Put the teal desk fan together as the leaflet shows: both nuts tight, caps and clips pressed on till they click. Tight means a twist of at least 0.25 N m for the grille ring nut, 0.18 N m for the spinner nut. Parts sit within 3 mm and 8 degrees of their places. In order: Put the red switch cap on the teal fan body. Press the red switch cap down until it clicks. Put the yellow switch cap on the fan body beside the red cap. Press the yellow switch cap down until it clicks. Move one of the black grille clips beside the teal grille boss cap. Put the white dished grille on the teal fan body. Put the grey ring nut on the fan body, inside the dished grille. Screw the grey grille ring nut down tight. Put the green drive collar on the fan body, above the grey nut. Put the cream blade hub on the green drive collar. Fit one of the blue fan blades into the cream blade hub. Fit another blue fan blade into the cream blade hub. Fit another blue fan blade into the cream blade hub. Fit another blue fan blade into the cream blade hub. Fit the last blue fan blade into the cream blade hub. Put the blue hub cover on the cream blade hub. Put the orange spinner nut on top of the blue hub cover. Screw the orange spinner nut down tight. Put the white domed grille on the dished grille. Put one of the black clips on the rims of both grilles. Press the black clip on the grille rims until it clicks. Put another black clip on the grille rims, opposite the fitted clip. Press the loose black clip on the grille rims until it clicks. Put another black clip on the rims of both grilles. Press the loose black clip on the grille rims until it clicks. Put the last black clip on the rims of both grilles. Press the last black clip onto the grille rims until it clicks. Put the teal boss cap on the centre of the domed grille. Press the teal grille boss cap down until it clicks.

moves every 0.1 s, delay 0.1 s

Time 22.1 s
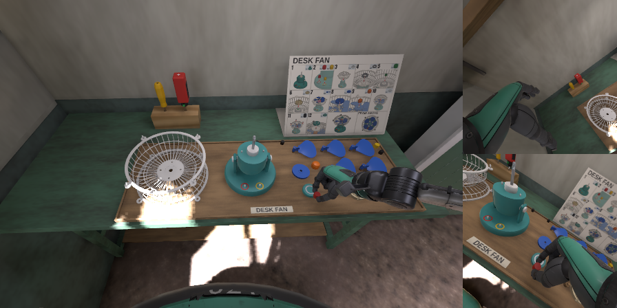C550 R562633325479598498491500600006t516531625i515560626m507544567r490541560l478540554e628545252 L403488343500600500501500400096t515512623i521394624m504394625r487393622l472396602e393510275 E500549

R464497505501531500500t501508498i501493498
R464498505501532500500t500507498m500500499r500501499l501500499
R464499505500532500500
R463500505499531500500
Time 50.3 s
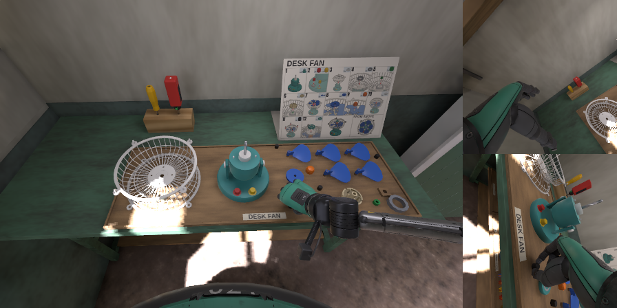C550 R547644320524593529426498567003t516533625i516559626m506544568r490542560l479540554e622559260 L403488343500600500501500400096t515512623i521394624m504394625r487393622l472396602e393511275 E500549

hold
R500501500501500501500
hold
hold
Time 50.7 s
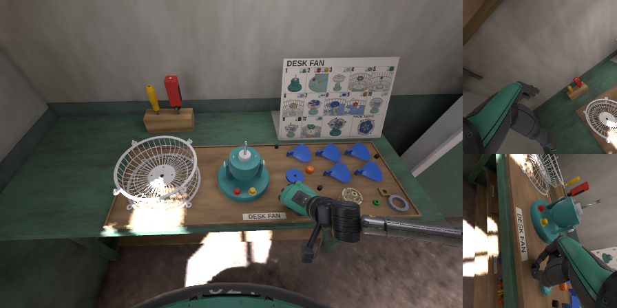C550 R547645320522592531425495566003t516533625i516559626m506544568r490542560l479540554e622559259 L403488343500600500501500400096t515512623i521394624m504394625r487393622l472396602e393511275 E500549

Rt500505499i500496499
Rt500502500i500498500
Rt500499500i500501500
hold
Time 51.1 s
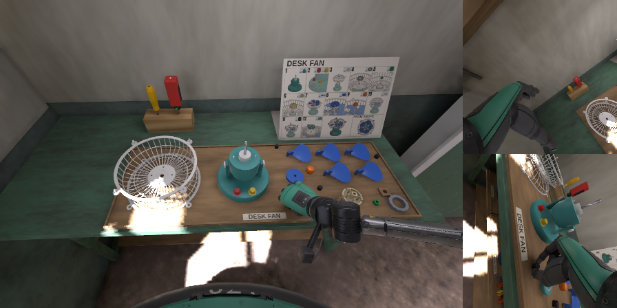C550 R547645320522592531425495566005t516532625i515560626m506544568r490542560l479540554e622559259 L403488343500600500501500400096t515512623i521394624m504394625r487393622l472396602e393511275 E500549

Rt500498500i500502500
Rt500498500i499503500
Rt500495500i499506500m500500501r500500501
Rt500496499m500499503r500499503l500500502
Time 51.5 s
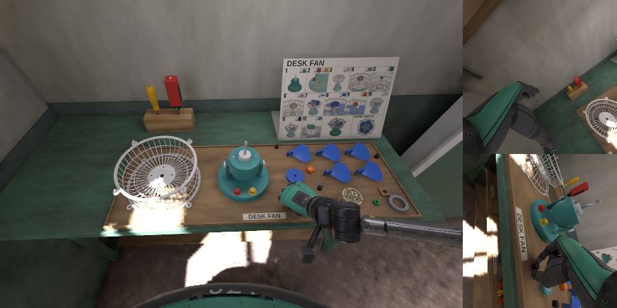C550 R547645320522592531425495566009t515530625i515563626m507544568r490542560l479540554e622559259 L403488343500600500501500400096t515512623i521394624m504394625r487393622l472396602e393511275 E500549

Rt500498499m500499504r500498503l500500503
Rm500499504r500498503
Rm500500502r500500502
R500499500i500500499m500500502r500500502l500500501
hold
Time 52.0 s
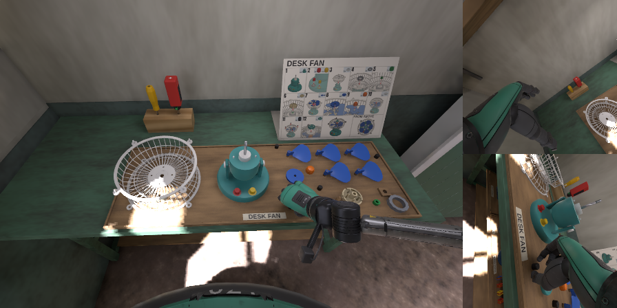C550 R547645320522592531425495566012t515528624i515566626m507543573r490540565l478540558e622559259 L403488343500600500501500400096t515512623i521394624m504394625r487393622l472396602e393511275 E500549

R500494500l500499501e501495502
R500489500r500500501
R500485500
R500485500l501500501
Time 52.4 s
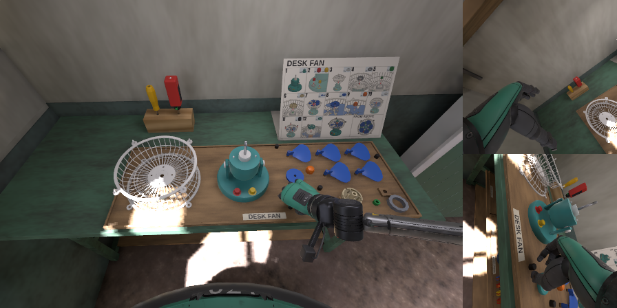C550 R547642320522592531425495566012t515528624i515566625m507543574r490540566l478539559e623556259 L403488343500600500501500400096t515512623i521394624m504394625r487393622l472396602e393510275 E500549

R500489500
hold
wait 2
Rt500499501i500502501m500500501
Rt499492502i500511502m499502507
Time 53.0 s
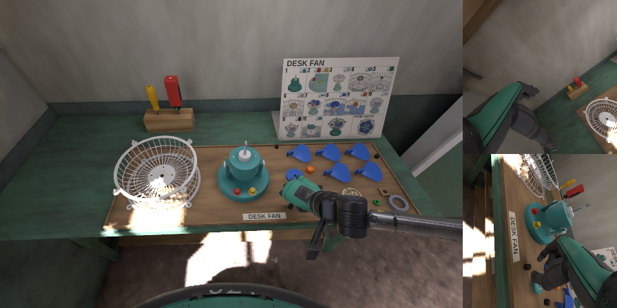C550 R547639320522592531425495566012t515527624i515566625m507543574r490540566l479540559e623555259 L403488343500600500501500400096t515512623i521394624m504394625r487393622l472396602e393510275 E500549

Rt499478502i502523502m498511531
Rt500469500i505532500m497534547
Rt501469497i508528497m499552541
Rm501546520
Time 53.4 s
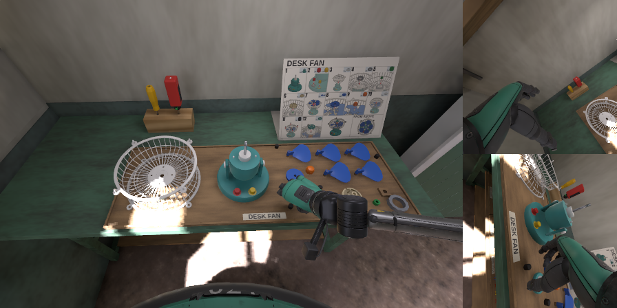C550 R547639320522592531425495566073t515498625i520599626m504573621r490540566l479540559e623555259 L403488343500600500501500400096t515512623i521394624m504394625r487393622l472396602e393510275 E500549

Ri504507498m502532504
Rt500496499m502516499
Rm501508500
hold
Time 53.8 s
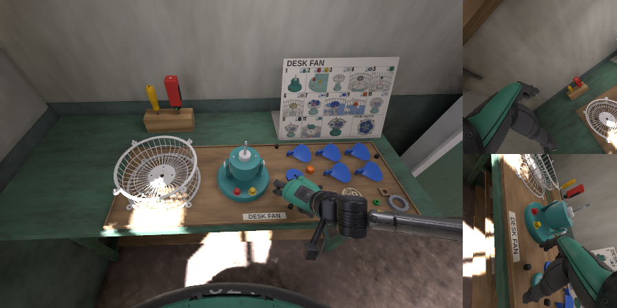C550 R547639320522592531425495566096t515488623i523606624m506606625r490540566l479540559e623555259 L403488343500600500501500400096t515512623i521394624m504394625r487393622l472396602e393510275 E500549

hold
Li501500500r500511501l500502501
Li502500500m501500500r500542494l502524507
Lm502500500r502564467l506554496
Li502500500r503552448l507561468
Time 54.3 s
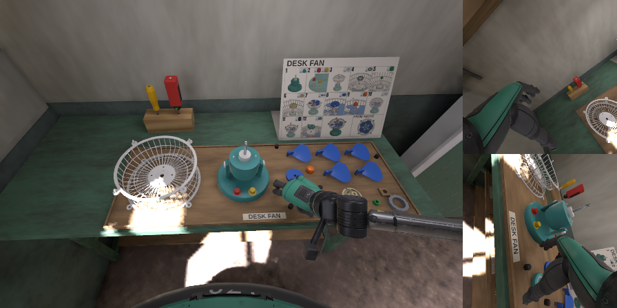C550 R547639320522592531425495566096t515487623i524606624m506606626r490540566l479540559e623555259 L403488343500600500501500400096t515512623i523395624m505394625r488436614l474422609e393510275 E500549

Lr502524456l504538454
Ll502512463
Lr500500495l500500483
Rt500503501i500499500m500499500 Li500502501r500499495l501500494
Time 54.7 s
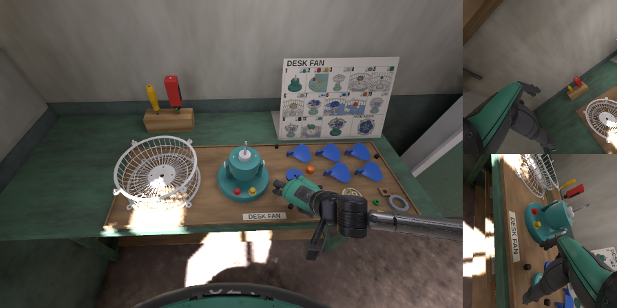C550 R547639320522592531425495566096t515487623i524606624m506606626r490540566l479540559e623555259 L403488343500600500501500400096t515512623i524395624m506394625r490461570l479461562e393510275 E500549

R492496498499501500500t500511501i500494501m500494499 L502508501500499500500t500494501i500509501m500506500
R480491496498503501500t500516501i500489501m500488500 L505520504500498500500t500489501i500514501m500512500e488509490
R466484494497505503500t500514501i500486501m500488500 L508534507500497500500t500489501i500512500m500512500e482515484
R456480493496507504500t500512500i500488500m500488500 L509544509500497500500t500487500i500510499m500512500e481520483
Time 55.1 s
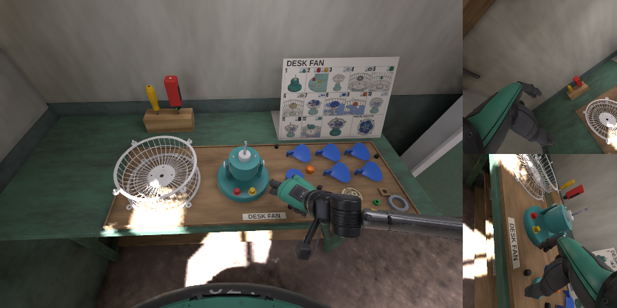C550 R540636319521594528428495569078t515502624i523594626m506596625r490540566l479540559e621558262 L405495345499600501503501400081t515502624i524408626m506404625r490460566l479461559e389514272 E500549

R449478493495508504500t500512500i500489500m500488500 L511551510499496500500t500487500i500511500m500512500
R447477494494508504500t500511500i500489500m500488500 L512553511500496499500t500487500i500512500m500512500
R447478496494507504500t500511500i500488500m500488500e464518538 L512553511500495499500t500487500i500513500m500512500
R446479499495507505500t500510500i500489500m500488500e459516537 L512553511500495500500t500489500i500512500m500512500
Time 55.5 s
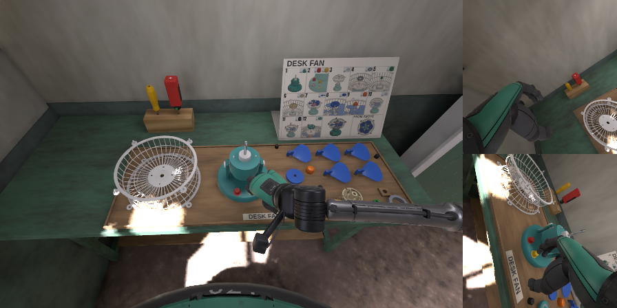C550 R518627316518597518436497577050t515515625i523580626m506581625r490540566l479540559e609566276 L410516349500600500509500400052t515487624i524422625m506419625r490460566l479461559e383524267 E500549

R446480501496507505500t500509500i500488500m500488500e454516535 L512552510500496500500t500490500i500511500m500512500
R445482502496508505500t500499500i500499500m500499500e451516530 L512552510500496499500t500491500i500505500m501507500
R445484504496508505500t500509498i500494499m500495499r500500499l500500499e448515527 L512553510500495499500t500496500i500503500m501505500
R444485505496507506500t500501500i500496500m500497500r500501500l500499500e447512522 L512552511500495500500t500497500m500503500
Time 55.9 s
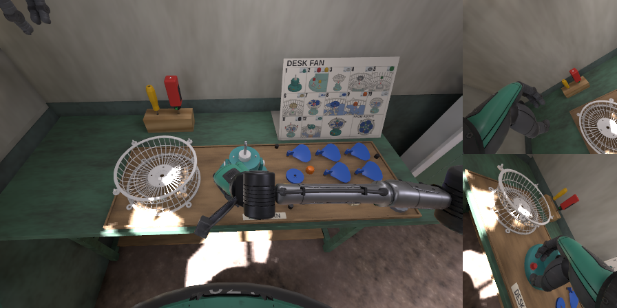C549 R496620316513599511445498584036t515522624i523572625m506573625r490540566l479540559e589572289 L414538353500600500516500401031t515476624i524432625m507430625r490460566l479461559e381531263 E500549

R444490505496507506500t500504500m500495500e446511517 L512553511500496500500t500500499i500501500m500501500
R444492505496508506500t500504500i500498500m500498500e445509513 L513552511500496500500t500493499i499504499m500504499r500500499l500500499
R444496503496508506500t501518495i499492497m500492497r500500497l500501498e446508508 L512552510500496500500t500498500i500501500m500501500r500501500l500500501
R445500500497507506500t500503499i500498499m500498499r500499500l500501500e448507503 L512552510500495500500t500496500i500502500m500502500r500500499l500499500
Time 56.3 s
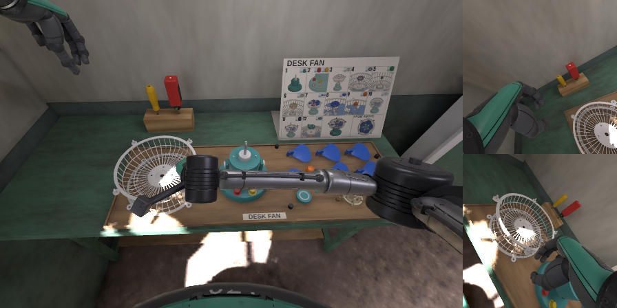C550 R472617317506600503455500589021t515531623i523565625m506567625r490541566l479539559e566576294 L419560358499600500522500402023t515472624i523434625m506433625r490460566l479461559e381536264 E500549

R453503498498506505500t500496501i501502501m500500501l500500501 L512552510500495499500t501492498i500504499m500504498r500500497l500499498
R464504497499505504500i501505502 L513552511500496499500t500501500i500499500m500499500r500499500l501500500
R478504497499503503500m500502501 L512552511501496500500r500500501l500501501
L513552511501495500500l500500501
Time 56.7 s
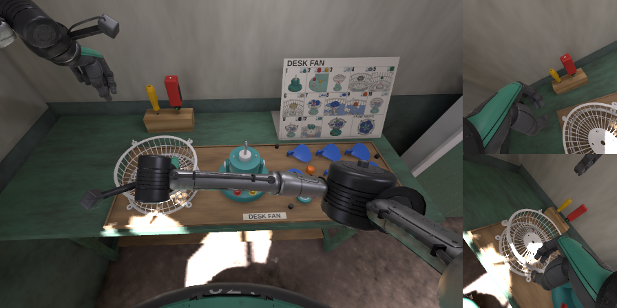C550 R457618316501600500461501592025t515527624i524567626m506567625r490540566l479539560e551578293 L424581362500600500528500404022t515471624i524434625m506433625r490460565l479461559e383542267 E500549

R499500500 L513552510500495500500l500500501
L513552510500495500500
L512551511501496500500
L511551511501496500500
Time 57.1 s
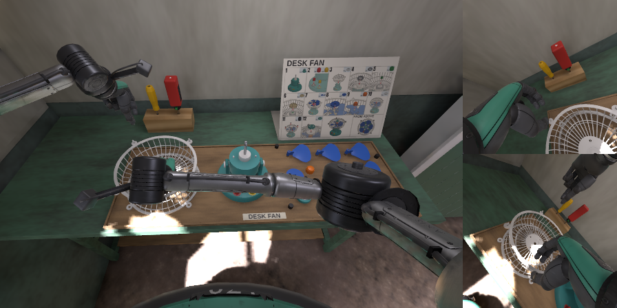C550 R456618316500600500461500592026t515527624i524567626m506568625r490540566l479539560e551578293 L429603366500600500535500406026t515473624i524433625m506432625r490460566l479461560e388550272 E500549

L510543509500496500500
L508533506500497500500
L504519504501498500500
L502509501
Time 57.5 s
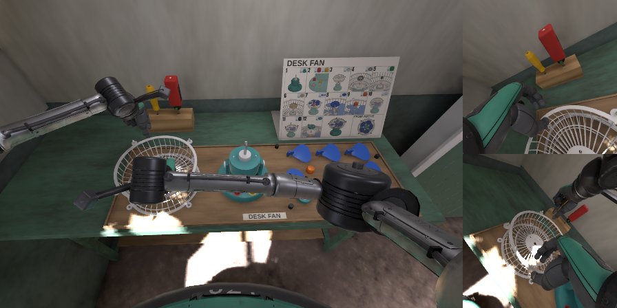C550 R456618316500600500461500592026t515527624i524567626m506568625r490540566l479539560e551578292 L432617369500600499538499408026t515473624i524433625m506432625r490460566l479461560e392556276 E500549

hold
hold
L500499500
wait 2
L500498501
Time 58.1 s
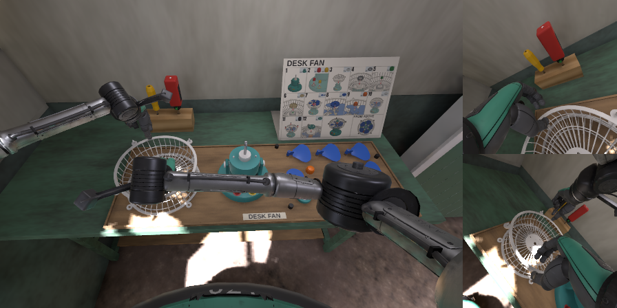C550 R456618316500600500461500592026t515527624i524567626m506568625r490540566l479539560e551578293 L432618369500600500539500408026t515473624i524433625m506432625r490460566l479461560e393557276 E500549

hold
hold
L501500500
hold
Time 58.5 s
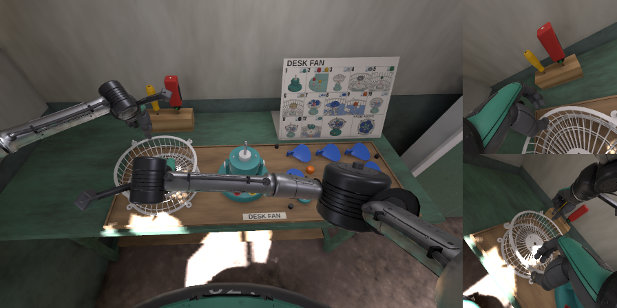C550 R456618316500600500461500592026t515527624i524567626m506568625r490540566l479539560e551578293 L432618370500600500539500408026t515473624i524433625m506432625r490460566l479461560e393557276 E500549

R500500500 L500501500
R500503499 L500504500
R499506498 L500507500
R499508498 L500509500
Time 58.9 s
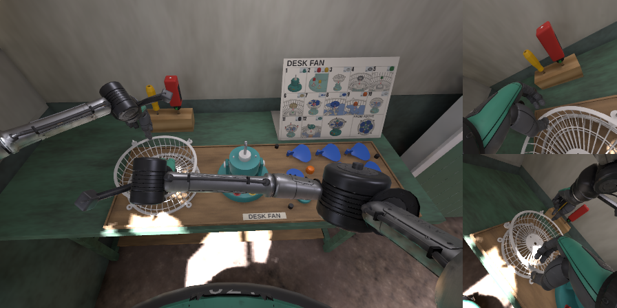C550 R456619316500600500461500592026t515527624i524567626m506568625r490540566l479539560e551578292 L433619370500600500539500408026t515473624i524433625m506432625r490460566l479461560e393557276 E500549

R499509499 L499509501e501500501
R500509499 L500509501
R500508499t500504500i500496500m500497500 L500508500t500498500i500503500m500503500
R500507500t500506500i500494500m500495500 L500509499t500496500i500504500m500505500
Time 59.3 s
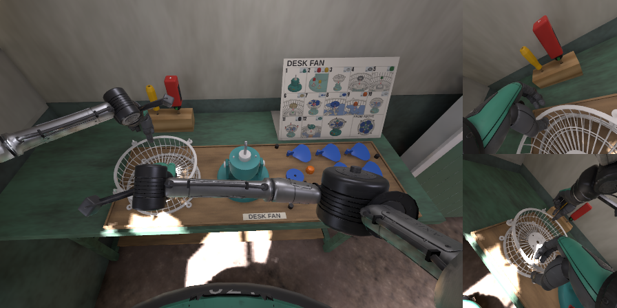C550 R456623315500600500461500592025t515527624i524567626m506567625r490540566l479539560e551580291 L433623370500600500539500408025t515473624i524434625m506433625r490460566l479461560e394558277 E500549

R500505500i500494500m500495500 L499506500i500504500
R500503500t500504500i500494500m500495500 L500503500t500497500i500504500m500505500
Rt500504500i500494500m500495500 Lt500497500i500504500m500505500
Rt500504500i500494500m500495500 Li500505500m500505500
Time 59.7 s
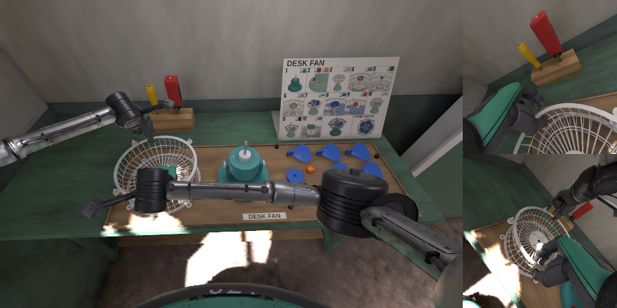C550 R456625315500600500461500592011t515534624i524559626m506560625r490540566l479539560e551580291 L432625370500600500539500408015t515469624i524439625m506439625r490460566l479461560e394559277 E500549

Rt500504500i500493500m500495500 Lt500497500i500505500m500505500
Rt499504500i500498499m500495500 Lt500497500i500505500m500505500
Rt499501500m500495500 Lt500497500i500505500m500505500
Ri499497499m500499500 Lt500497500i500505500m500505500
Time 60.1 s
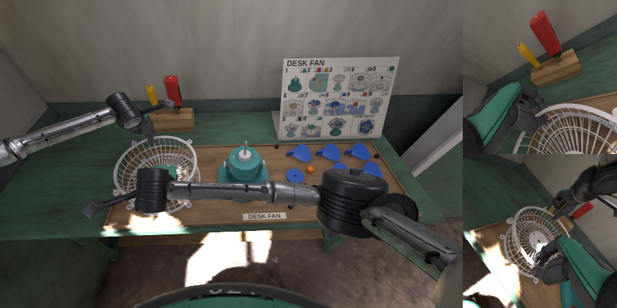C550 R456625315500600500461500592005t515536625i524556626m506556626r490540566l479539560e551580291 L432625370500600500539500408005t515465624i524445625m506445625r490460566l479461560e394559277 E500549

Rt501506498i499493499m500498498r500501499l500500499 Lt500497500i500505500m500504500
Rt501511496i498491498m500496497r500500497l501500497 Lt500499499i500501499m500501499
Rt502514495m500495497 Lt500494498i499502498m499502498r500500499l500500499
Rr500500497l501501497 Lt501490497i498504498m499504497r500500497l501500497
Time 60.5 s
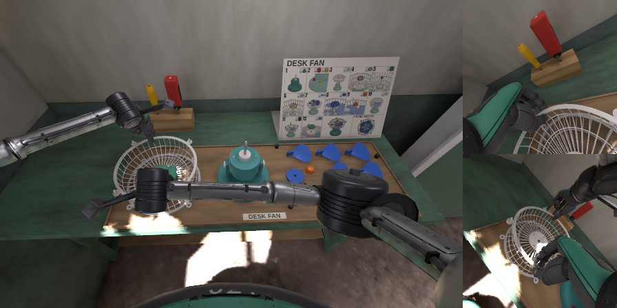C550 R456625315500600500461500592003t515536624i524554626m507555625r490540564l479539557e551580291 L432625370500600500539500408003t515465624i524447625m506447625r490460566l479461560e394559277 E500549

Ri498492497r500500497l501500497 L500500499t501489497
Rt501512496r500500497 Lm500505498r500500497l501499497
Rr500500497l500500498 Li499506498r500500497l501500497
hold
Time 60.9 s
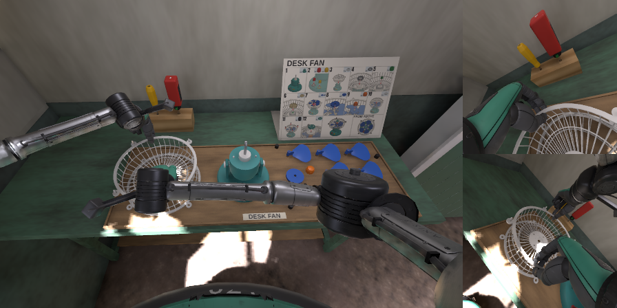C550 R456625315500600500461500592003t515536624i524554626m507555625r491540560l479539555e551580291 L432625370500600500539500408001t515463624i523447625m506447625r490460562l479460556e394559277 E500549

Rr500501497l500500498 Lr500500497l500500498
R500494500 L500494500
R501486500l500501498 L501486500i499505498r500499497l500500498
R501478500 L501478500
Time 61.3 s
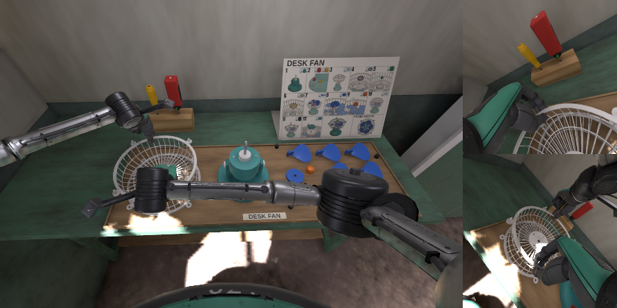C550 R456622315500600500461500592003t515536624i524554626m507555625r491540558l479539552e551580291 L432623370500600500539500408001t515463624i524447625m506447625r490460559l479460554e394558276 E500549

R502474500t502512496r499501499e500490507 L502473499r500499498l500499498
R502467499e500487509 L503467500
R503459500r499501499l500501499 L504459500r500499498
R505453500 L505454500
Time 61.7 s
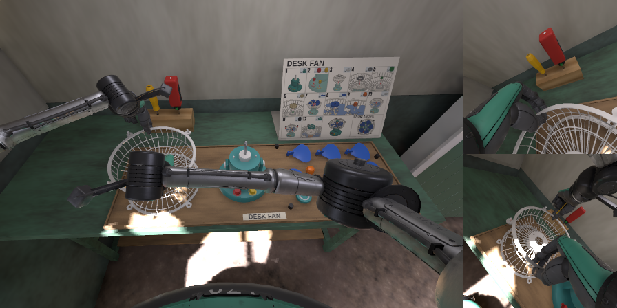C550 R457610316500600500461500592003t515536624i524554626m507555625r490541557l478541552e551575294 L433610370500600500539500408001t515464624i524447625m506448625r490459557l478459552e392554277 E500549

R506452500 L506451500r499499499l500499499
R512453500m499496498r500502499 L511453500e502484508
R519456501e510481511 L518455500e507484512
R529463501e524473515 L528463501e513488517
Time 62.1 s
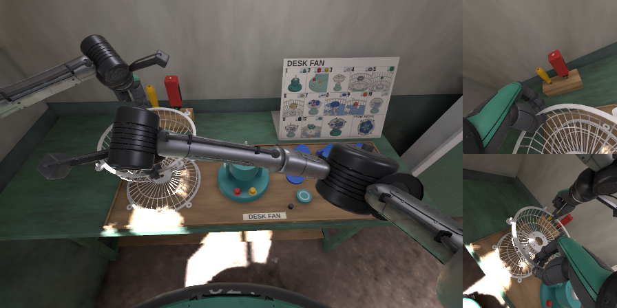C550 R461591316500600500461500592003t515536624i524554626m506555625r490543556l478541551e552569298 L438591370500600500539500408001t515464624i524447625m506448625r490458556l478459551e393548280 E500549

R537471502e537464516 L538471502
R545482502e547465511 L544482502
R548489502e550477501 L547488502
R549495502e550492492 L549494501
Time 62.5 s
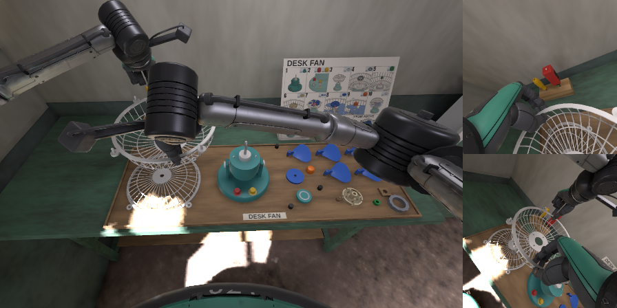C550 R478582317499600500461499592003t515536624i524554626m506555625r490543556l478541551e569557302 L454582371500600500539500408001t515464624i524447625m506448625r490458556l478459551e402546288 E500549

R549498502e549499486 L549497501
R549500502e549500482 L548499501
R549500502 L548499502
R549500502 L549500502
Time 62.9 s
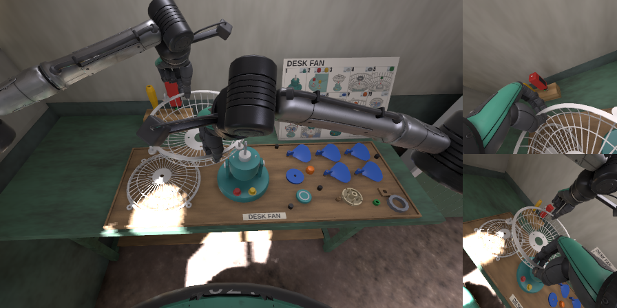C550 R498581318499600500461499592003t515536624i524554626m506555625r490543556l478541551e590557296 L474582372500600500539500408001t515464624i524447625m506448625r490458556l478459551e415546297 E500549

R549500502 L549500502
R547501502 L547500501
R543502501 L543501501
R533508501 L532507501
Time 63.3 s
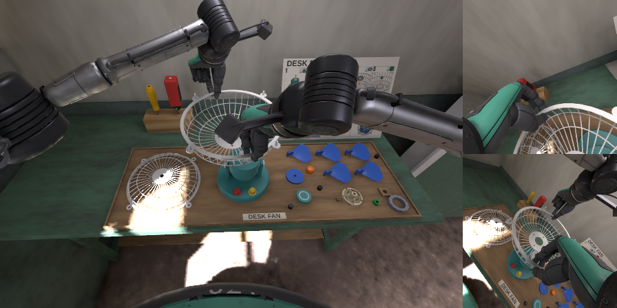C550 R517582319499600500461500592003t515536624i524554626m506555625r490543556l478541551e608555282 L493582373500600500539500408001t515464624i524447625m506448625r490458556l478459551e431546303 E500549

R520516501 L520516501
R509524501 L509524500e507507500
R502528500 L502528500
R500527500 L499527500
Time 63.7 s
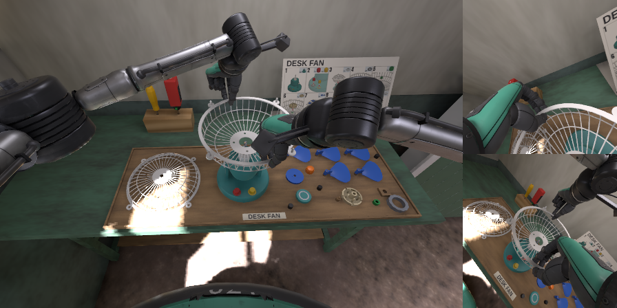C550 R522590319500600500461500592003t515536624i524554626m506555625r490543556l478541551e614556275 L499591373500600500539500408001t515464624i524447625m506448625r490458556l478459551e436549303 E500549

R500524500 L500525500
R500516499 L500516500
R500508499 L501508499
hold
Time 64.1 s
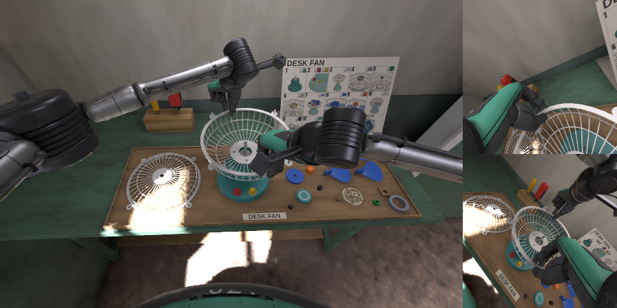C550 R522598319500600500461500592003t515536624i524554626m506555625r490543556l478541551e614559273 L499598373500600500539500408001t515464624i524448625m506448625r490458556l478459551e436552302 E500549

hold
hold
R500500500 L500500500
R500502500 L500503500499501500500
R499504500499501501500 L500505501
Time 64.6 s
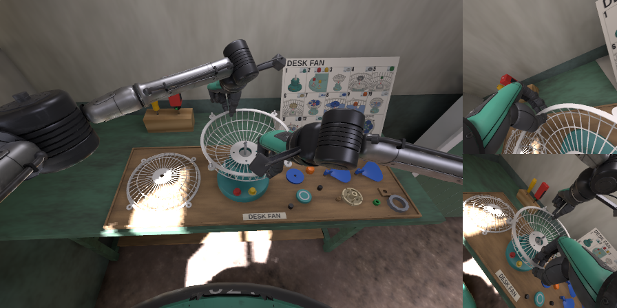C550 R522598319500600500461500592003t515536624i524554626m506555625r490543556l478541551e614559273 L499599374500600500538500408001t515464624i524448625m506448625r490458556l478459551e436552302 E500549

R498504500 L500505501499501501500
R499504500 L501505501
R500505500 L501505500
R500506500 L500505500
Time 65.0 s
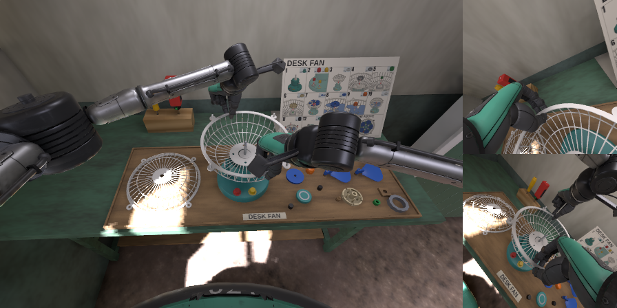C550 R522600319499600499462501593003t515536624i524554626m506555625r490543556l478541551e614560273 L499601374499600499537499407001t515464624i524447625m506448625r490458556l478459551e437553302 E500549

R500505500 L500505500
R499505500 L500505500
R500505500 L500505499
R500505499 L499505499
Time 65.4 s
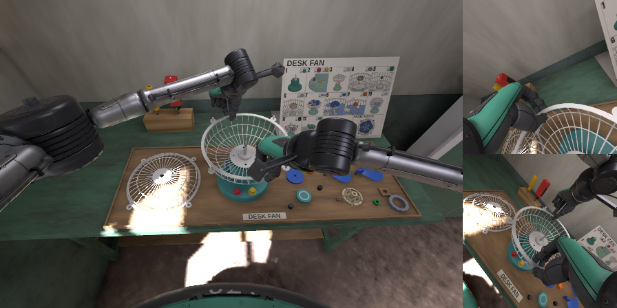C550 R522603319499600499462500593003t515536624i524554626m506555625r490543556l478541551e614561273 L499604374499600499537500407001t515464624i524447625m506448625r490458556l478459551e437554302 E500549

R500503500 L500504499
R500501500
L500500500
Rt501513496i499493498m500497499
Lt500490497r500499499
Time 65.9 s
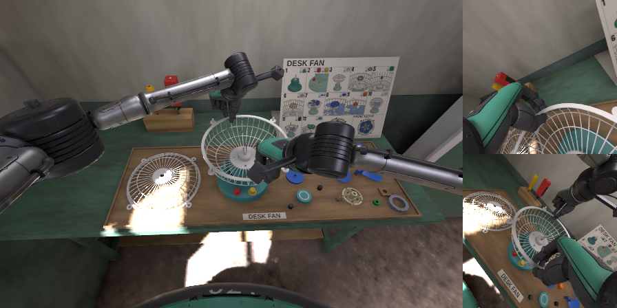C550 R522604319499600499462500593003t515536624i525554627m506555625r490543556l478541551e614561273 L499605374499600499537499407001t515463624i524448625m506448625r490457556l478458551e437555302 E500549

hold
Rt501507498i499496498m500498499 Lt500495498i499503499m500503499r500499500
Rt500501500i499500500m500499500 Lt500499500i500501500m500501500r500501500
Rt500499500i499501500m500501500 Lt500501500i500499500m500499500
Rt500498500i499502500m500502500 Lt500502500i500498500m500498500
Rt500498500i500502500m500503500 Lt500502500i500497500m500497500
Rt500498500i500503500m500503500 Lt500502500i500497500m500497500
Rt500493500i500511500m500508500r500499502l500499502 Lt500508500i500490500m500490500r500501502l500501501
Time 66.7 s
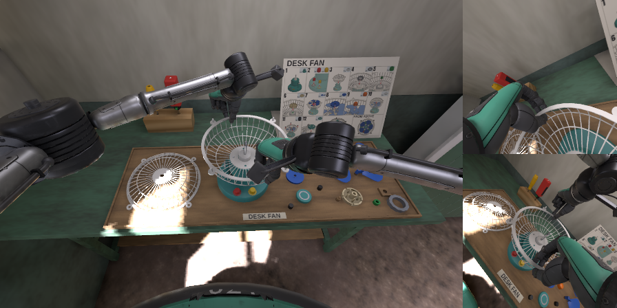C550 R522604319499600499462500593009t515534625i524557626m506558625r490543556l478541551e614561272 L499605374499600499537499407006t515466624i524445625m507445625r490458556l478458551e437555302 E500549

Rt500494500r500498506l501498505 Lt500506500m500490500r500501506l501502505
Rt500496500i500506499r500499504l500499504 Lt500503500r500501505l500501504
Rr500497504 Li500497500l501502504
Rr500498504l500500502 Lr500499504l501501504
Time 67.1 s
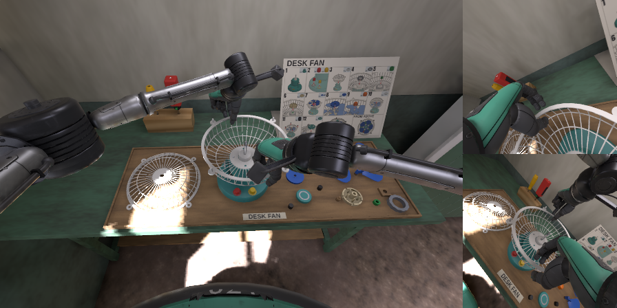C550 R522604319499600499462500593022t515528625i524566626m506565625r490542560l478540555e614561272 L499605374499600499537499407021t515472624i524436625m507435625r490460561l478460555e437555302 E500549

Ll501501504
Lr500499503l500499503
Rr500500502l501500502 Lt500501500r500500502l500500501
R500495500 L500495500l500500501
